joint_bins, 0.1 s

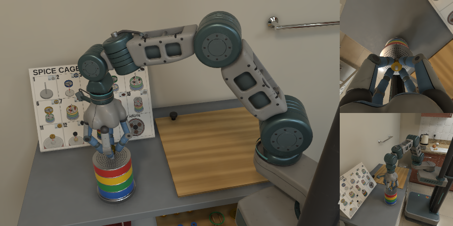R joints -25 -43 32 80 0 68 163, 376 488 174, 0 0 -100, -9 -100 0, 25, tips 0 -22 158, 22 0 158, 0 22 158, -22 0 158. Torso joints 574. Base. Camera -318 449 744, 81 -16 -56, -20 -98 -1

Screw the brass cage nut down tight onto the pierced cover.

128 128 128 128 128 128 129 50 128 126 128 130 128 128 128 130 128 126 128 128 128 128 128 128
